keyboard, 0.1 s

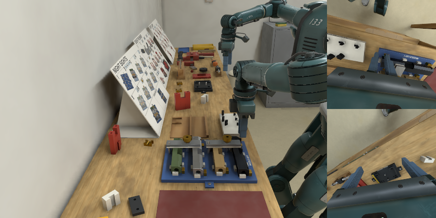R 295 387 1364, 0 100 0, -35 0 -93, 110. L 234 461 818, 0 100 -1, -8 -1 -100, 18. Base. Camera 510, -2 41 91, 100 6 0

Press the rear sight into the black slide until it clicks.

L> a5 r4 w23 e3 z3
